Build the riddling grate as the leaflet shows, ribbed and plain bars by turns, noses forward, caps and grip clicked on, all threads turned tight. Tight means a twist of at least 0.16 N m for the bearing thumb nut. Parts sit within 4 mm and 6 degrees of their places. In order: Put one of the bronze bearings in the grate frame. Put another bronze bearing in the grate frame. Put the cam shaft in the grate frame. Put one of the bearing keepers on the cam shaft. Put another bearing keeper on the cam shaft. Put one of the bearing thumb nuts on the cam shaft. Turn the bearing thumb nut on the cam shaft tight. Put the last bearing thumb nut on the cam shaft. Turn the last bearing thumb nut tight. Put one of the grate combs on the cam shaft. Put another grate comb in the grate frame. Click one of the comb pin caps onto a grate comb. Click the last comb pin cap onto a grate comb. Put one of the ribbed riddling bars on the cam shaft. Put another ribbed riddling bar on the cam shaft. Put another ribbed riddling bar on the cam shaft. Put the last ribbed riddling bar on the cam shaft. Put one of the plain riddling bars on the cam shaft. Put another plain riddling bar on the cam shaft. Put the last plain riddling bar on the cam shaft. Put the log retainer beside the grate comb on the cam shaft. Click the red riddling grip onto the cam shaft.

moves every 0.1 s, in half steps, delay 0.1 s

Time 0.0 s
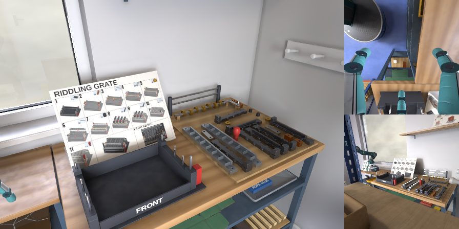C528 R382608342500600500501500600148t500416653i573542653m427542653e387525299

hold
R497500503503496501500t500506500i495497500m505497500
R492502509506490504500t500512500i490494500m510494500
R485504513509482510500t500511500i490494500m510494500
R481504519513476513500t500509500i491495500m509495500
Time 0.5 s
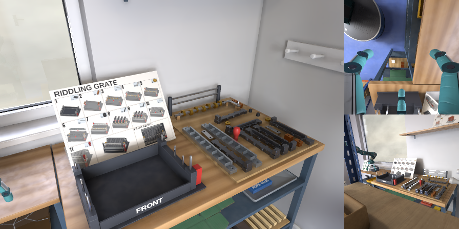C528 R380608343498600503496497600135t500424653i565538653m435538653e387526298

R475504521515470514500t500506500i491495500m509495500
R471504522518464517500t500505500i491495500m509495500
R470504523518460517500t500505500i491495500m509495500
R469500521520458517500t500507500i497498500m503498500
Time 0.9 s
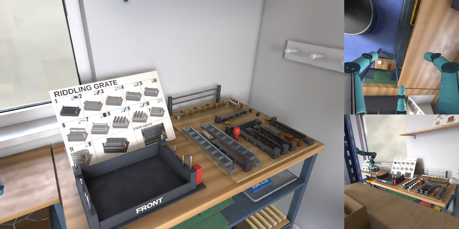C528 R375609348485598512474484595113t500433653i555532653m445532653e386529295

R468496519520456515500t500508500i497498500m503498500
R470496512519456513500t500508500i497498500m503498500
R471494509519454513500t500503500i489494499m511494499
R474496504518454511500t500498500i499499500m501499500
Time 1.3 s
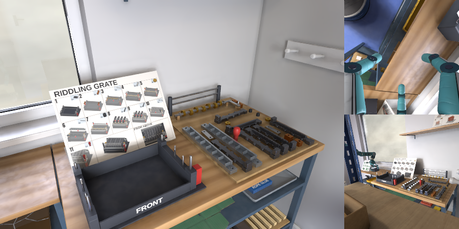C528 R368608351470594518449469580100t500442653i550529653m450529653e385533292

R476494504518454509500t500501500i501500500m499500500
R477492499517454507500i503502500m497502500
R480490496516452505500
R483492493516452503500
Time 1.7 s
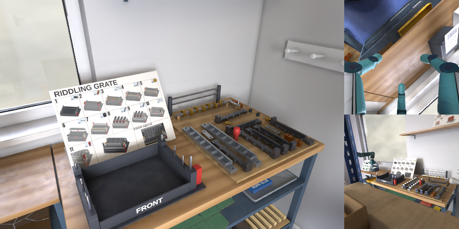C528 R363606352458589517428456554097t500442653i549528653m451528653e384538287

R484492490515452501500
R486490490515452501500
R491490486515452499500
R493490485516452497500
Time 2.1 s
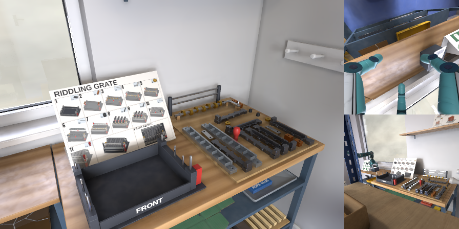C528 R359604350452587511415451521097t500443653i549528652m451528652e383542283

R497492484515452493500
R499490484512452492500
R503490482512454492500
R506492481513454489500
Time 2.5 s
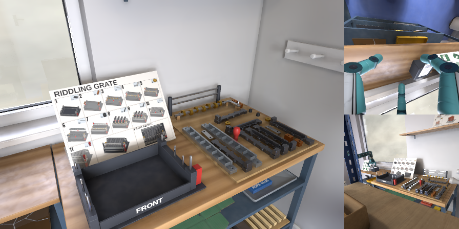C528 R359602346454589503412455486097t500443653i549528652m451528652e383546278

R511490482513454487500
R513488483512452486500
R516488484512454486500
R518490484511454484500
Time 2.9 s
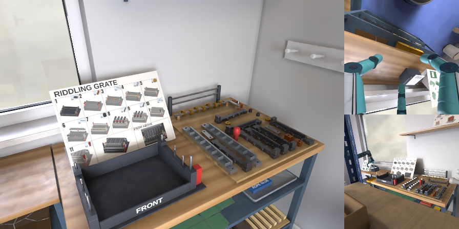C528 R362600342463593497419466453097t500443653i549528652m451528652e383550272

R522486484512456479500
R524484484511456477500
R525484486511458477500
R528482489510460478500
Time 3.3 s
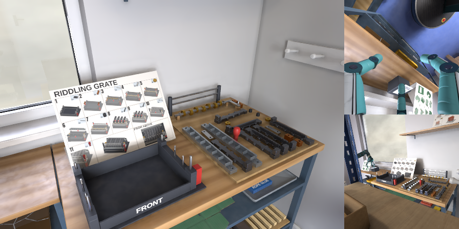C528 R367597339479598495435482427097t500443653i549528652m451528652e383553267

R529482491510464478500
R525482492508468479500
R519486494507476483500
R516488497504482488500
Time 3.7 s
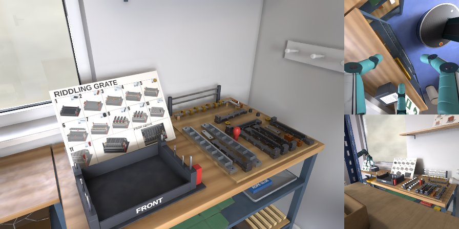C528 R373594337495600498453496412097t500443653i549528652m451528652e384555262

R510494497503490491500
R504498499501496496500
hold
hold
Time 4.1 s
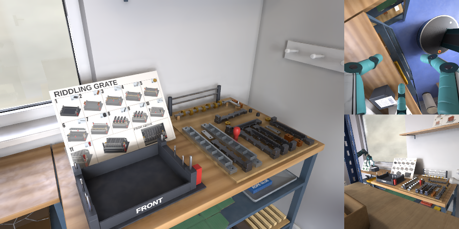C528 R374593337500600500459500409097t500443653i549528652m451528652e384556260

hold
B500500497
B500500491
B500500481
B500500471
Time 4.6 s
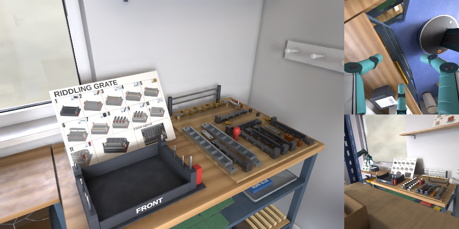C528 R375593337500600500458500409097t500443653i549528652m451528652e384556260

R503498501 B500500461
B500500452
R504500498 B500500445
B500500438
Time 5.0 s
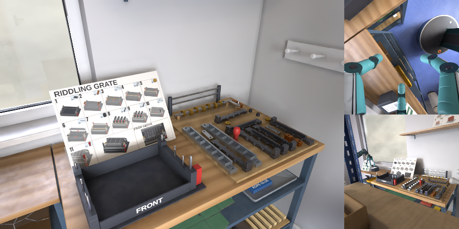C528 R389592338500600500449500414097t500443653i549528652m451528652e390556261

R502500499 B500500431
B500500426
B500500422
B500500418
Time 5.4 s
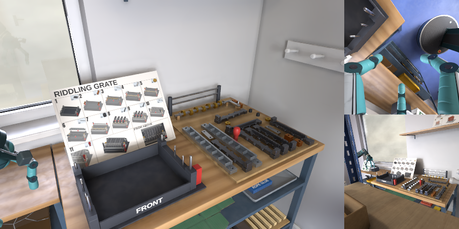C528 R415593336500600500433500426097t500443653i549528652m451528652e400556260

B500500415
B500500414
B500500415
B500500416
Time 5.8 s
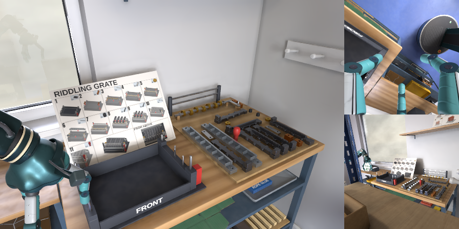C528 R445593327500600500417500444097t500443653i549528652m451528652e413556257

B500500419
B500500422
B500500427
B500500433
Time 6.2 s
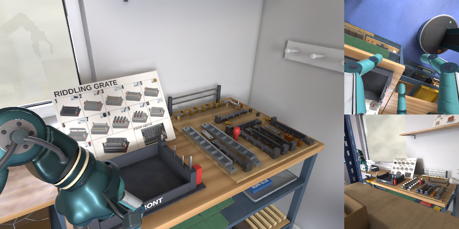C528 R471593311500600500406500465097t500443653i549528652m451528652e424556251

B500500441
B500500447
B500500456
B500500464
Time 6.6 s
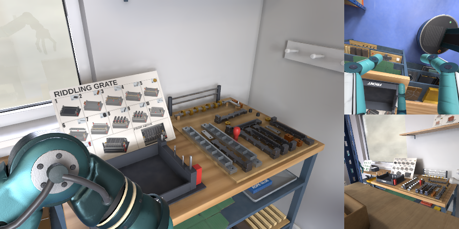C528 R488593296500600500402500482097t500443653i549528652m451528652e431556245

R499500502 B500500474
B500500483
R497500503
B503500499
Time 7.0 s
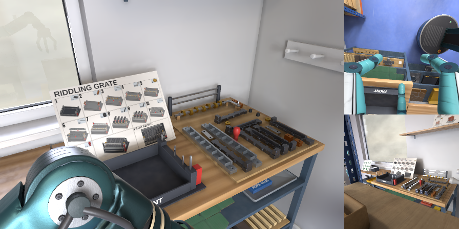C528 R495593287500600500400500490097t500443653i549528652m451528652e434556241

B509500501
B516500501
B523500501
B529500500
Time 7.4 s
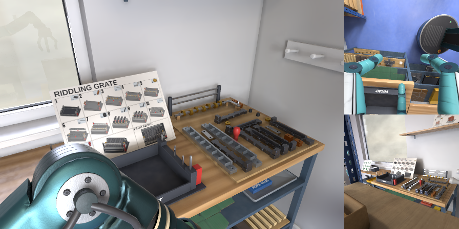C528 R497592289500600500400500490097t500443653i549528652m451528652e436556243

B536500500
B541500500
B547500500
B552500500
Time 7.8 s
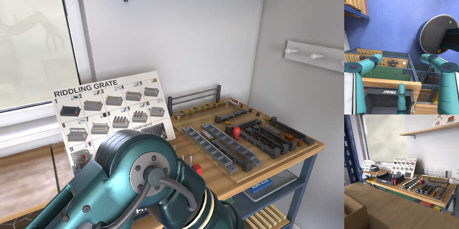C528 R510592296500600500400500490097t500443653i549528652m451528652e449556250

B557500501
B561500501
B566500500
B568500500
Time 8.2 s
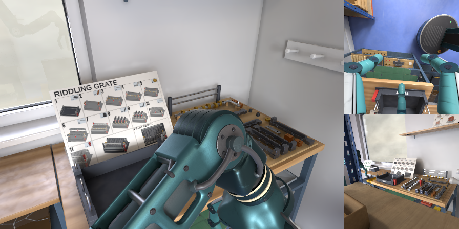C528 R530592308500600500400500490097t500443653i549528652m451528652e469556261

B572500500
B573500501
B575500501
B576500501
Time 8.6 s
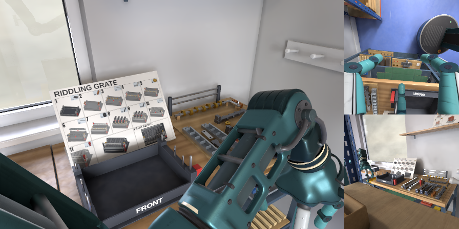C528 R556593322500600500400500490097t500443653i549528652m451528652e495556276

B577500500
B576500500
B575500500
B574500500
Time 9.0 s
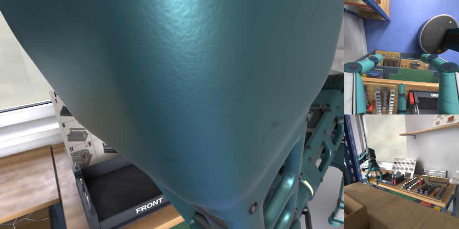C528 R584593338500600500400500490097t500443653i549528652m451528652e522556292

B573500500
B570500501
B566500501
B563500500
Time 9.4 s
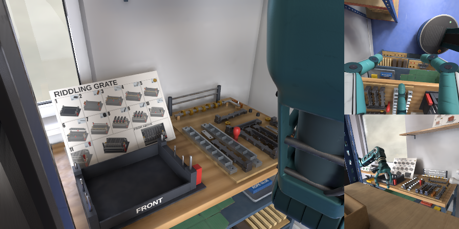C528 R610593353500600500401500490097t500443653i549528652m451528652e549556306

B559500500
B554500500
B549500501
B543500500
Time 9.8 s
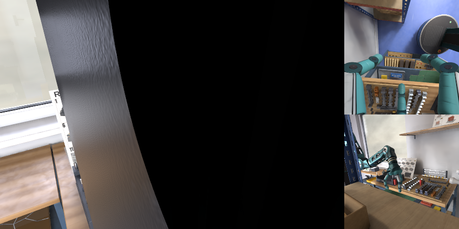C528 R632593365500600500401500490097t500443653i549528652m451528652e570556319

B538500500
B532500500
B525500500
B519500500
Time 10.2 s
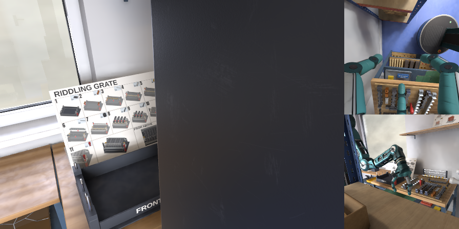C528 R646593374500600500401500490097t500443653i549528652m451528652e584556327

B512500500
hold
hold
hold
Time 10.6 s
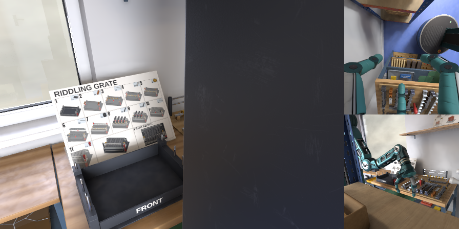C528 R651593376500600500401500490097t500443653i549528652m451528652e589556330

B500500504
B500500517
B500500536
R499500504 B500500551
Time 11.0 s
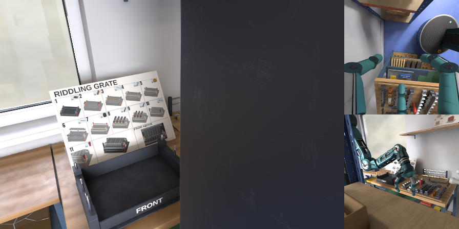C528 R649592377500600500401500488097t500443653i549528652m451528652e589556330

B501500555
B500500548
B500500532
B503500512
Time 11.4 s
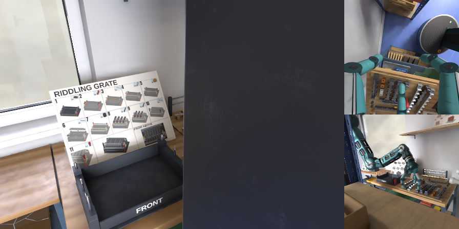C528 R636593392500600500403500474097t500443653i549528652m451528652e583556336

R504500495 B514500501
R505502498 B529500498
B544500499
B551500500
